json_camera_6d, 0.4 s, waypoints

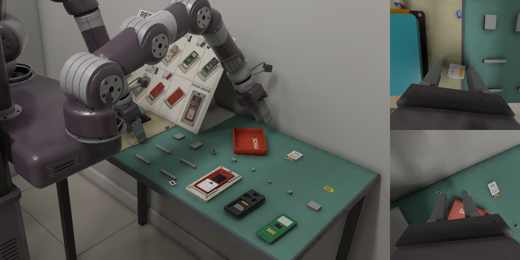R 217 -41 1423, 48 76 44, 49 18 -85, 35. L -183 8 1375, 22 73 65, 60 42 -68, 58. Base. Camera 715, 4 -87 -49
{"right": {"position": [0.217, -0.041, 1.423], "rotation": [0.726, -0.628, 0.280, 0.489, 0.185, -0.853], "gripper": 0.035}, "left": {"position": [-0.183, 0.008, 1.375], "rotation": [0.765, -0.543, 0.346, 0.604, 0.419, -0.678], "gripper": 0.058}, "base": [0.000, 0.000, 0.000]}

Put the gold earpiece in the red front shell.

{"right": {"position": [0.232, -0.033, 1.466], "rotation": [0.881, -0.472, -0.041, 0.208, 0.463, -0.861], "gripper": 0.035}, "left": {"position": [-0.182, 0.009, 1.375], "rotation": [0.766, -0.542, 0.346, 0.604, 0.419, -0.678], "gripper": 0.058}, "base": [0.000, 0.000, 0.000]}
